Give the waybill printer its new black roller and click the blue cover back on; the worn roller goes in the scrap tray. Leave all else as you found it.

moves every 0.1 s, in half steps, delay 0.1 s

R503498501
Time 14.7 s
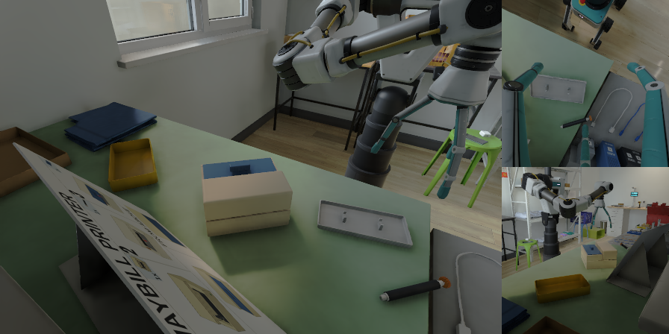C536 R595578361500600500579500439175t500404700i583548700m417548700e532539414

R486498503500496500500t500506500i495497500m505497500e478486509
R458498506500490500500t500512500i490494500m510494500e448464520
R425500512500470500500t500512500i490494500m510494500e415434535
R402500515500446500500t500511500i491495500m509495500e394410552
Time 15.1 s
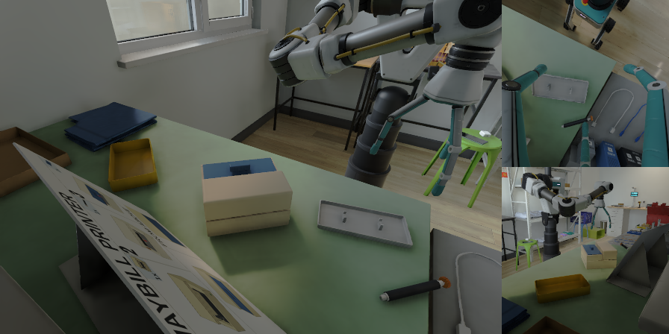C536 R592578362500600500581500442160t500414700i575543700m425543700e529537415

R389500517500426500500t500511500i490495500m510495500e393400562
R385498517500414500500t500511500i491495500m509495500e405420569
R388498518502410499500t500511500i491495500m509494500
R387500516502408499500t500511500i491494500m509494500
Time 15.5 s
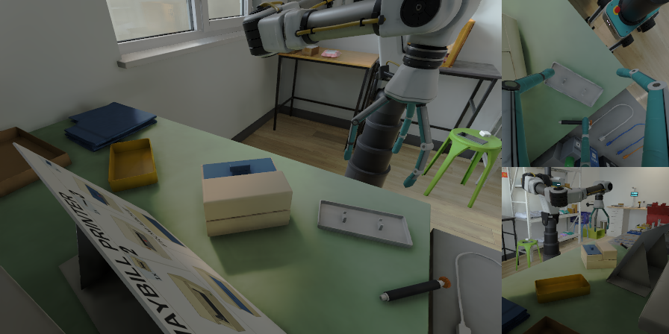C536 R573578364500600500598500479132t500428700i563537700m437537700e512523424

R389500517500408500500t500511500i491494500m510495500
R389500517500408500500t500511500i490494500m510495500
R389498517500408500500t500511500i490495500m510495500
R388498515500408500500t500511500i490495500m510494500
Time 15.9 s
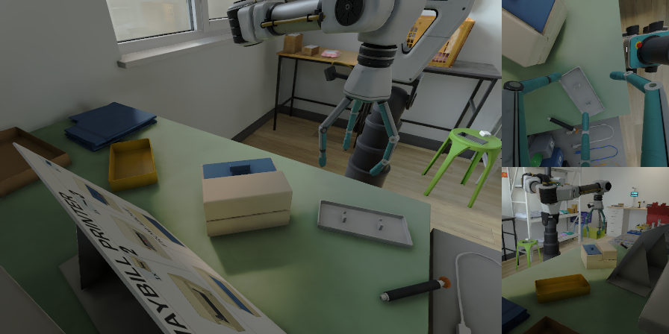C536 R554578367500600500595500531103t500443700i551529700m449530700e502519436

R388500515498408501500t500512500i490494500m510494500
R389500517498408501500t500512500i490494500m510494500
R389500517499408503500t500512500i490494500m510494500
R387498516501408502500t500512500i489494500m510494500
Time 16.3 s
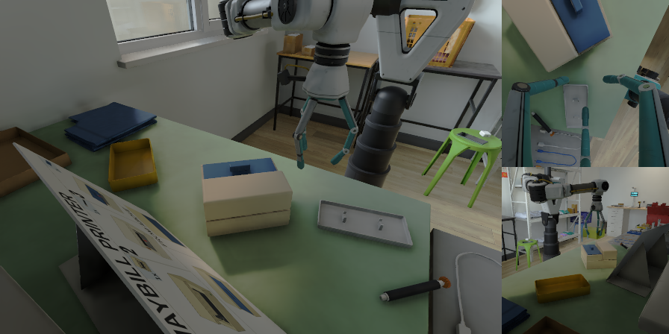C536 R536579369501600500567500574073t500459700i538522700m462522700e495516447

R387498516501408502500t500512500i489494500m511494500
R388500518500408500500t500506500i490494500m509494500
R388502518498408501500t500504500i495497500m505497500
R385504517498410501500t500505499i496497499m504497499
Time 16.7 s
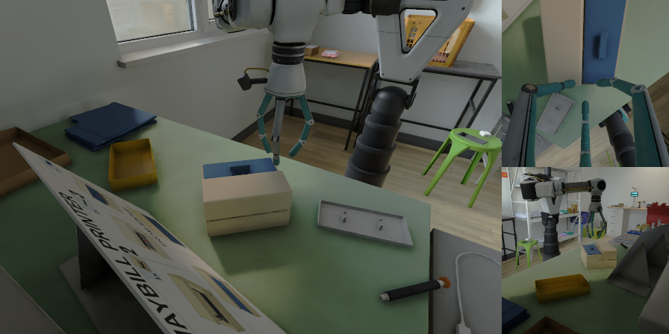C536 R516579372501600500521500598045t500471700i525515700m475515700e491514456

R393508515498426501500t500501500i499500500m501499500
R408512514501448502500m501500500
R436512511501472502500
R465508507
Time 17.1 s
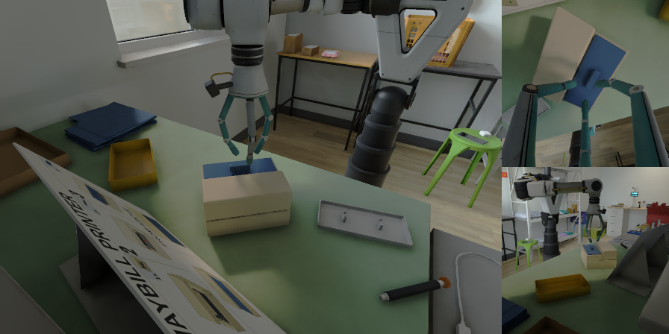C536 R499581374501600500482500598042t500473700i524514700m476514700e489513462

hold
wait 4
R504496500
R506494499
hold
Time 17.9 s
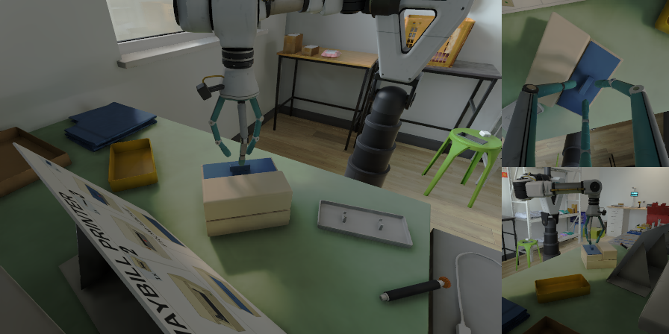C536 R496582375500600500479500598042t500473700i524514700m476514700e489513463

hold
hold
hold
R503518505
R502538508
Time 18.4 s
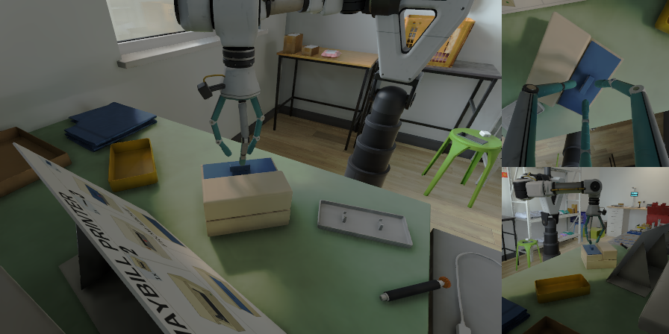C536 R496581375500600500479500598042t500473700i524514700m476514700e489513463

R502550508
R503544501
R504526498
hold
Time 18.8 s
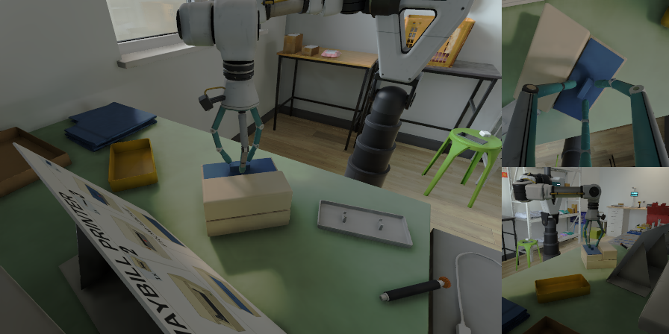C536 R496588375500600500479500598042t500473700i524514700m476514700e489515464

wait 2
R503498501
hold
Rt500512501i494496500m506496500
hold
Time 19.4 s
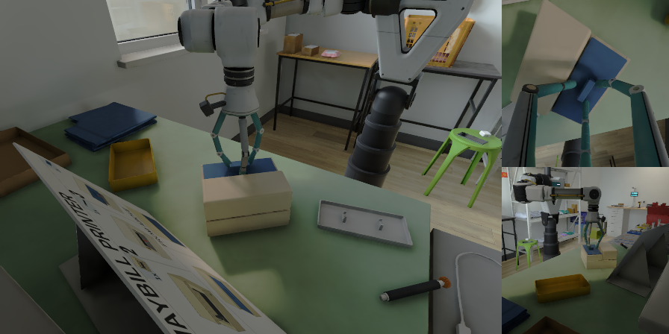C536 R496590375500600500479500598042t500473700i524514700m476514700e489516464

Rt500513500
Rt500509499i494496499m506496499
R504498498t500508498i492494498m508495498
Rt500508498i491493497m509494498
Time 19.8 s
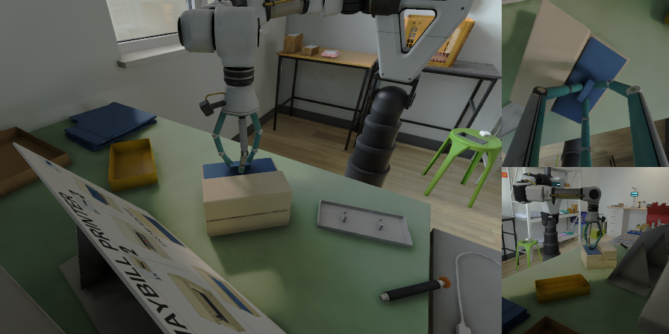C536 R496590375500600500479500598025t500487701i519512700m481511700e489516464

Rt500511497i491491497m509492498
Rt500513496i490490496m508491497
Rt500515495i490489496m507490497
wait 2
R502494499t500503499i500498499m499498499
R502490499t500504498i500497499m498497498
R502486499t500506498i500495499m498496498
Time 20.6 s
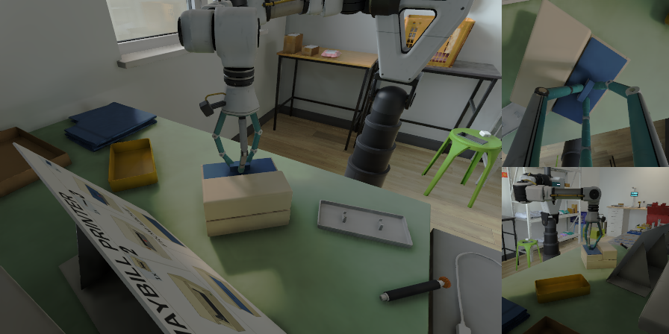C536 R496590375500600500479500598023t500489700i518512700m483512700e489516464

R503482501t500509497i499492499m499493498
R504482500498502501500t500511496i498490498m500491499
Rt500513495i497489497m502490499
hold
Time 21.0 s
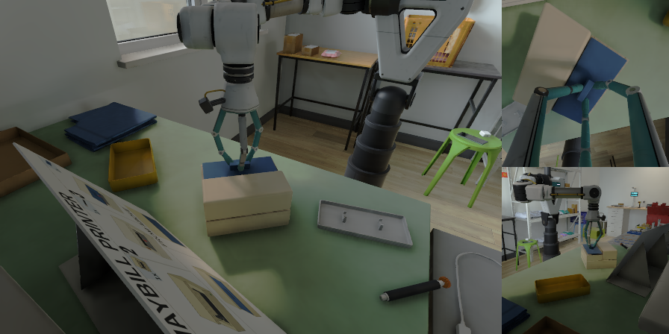C536 R496588375500600500479500598023t500489700i518511700m481511699e489516464

hold
Rt500504499i499499500m502499500
R503498501t500506499i498499501m503498500
Rt500508498m504497500
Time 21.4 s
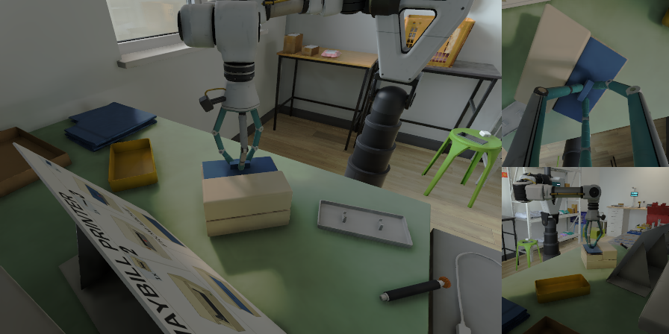C536 R496588375500600500480500598024t500488700i518511699m482512700e489515464

R501498502t500511497i496496500m504494499
Rt500512496i496493499m505491499
Rt500513496i495490498m505489498
hold
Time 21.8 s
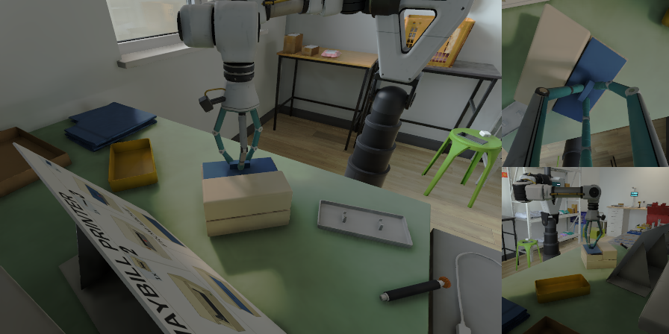C536 R496588375500600500480500598022t500490700i518513701m482512701e489515464

hold
R502474504
R497454511
R477442534
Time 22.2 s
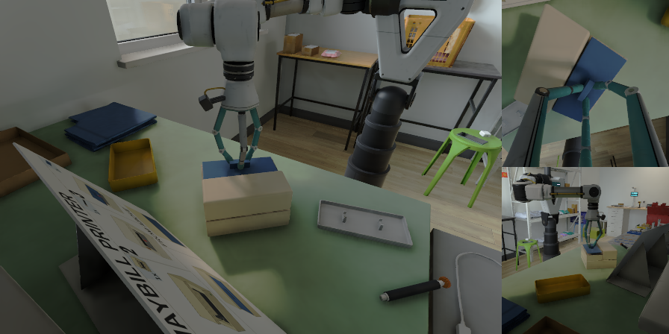C536 R496586375500600500480500598022t500490701i517512701m482511701e489515464

R456450563
R432466594
R420488611
R418518612
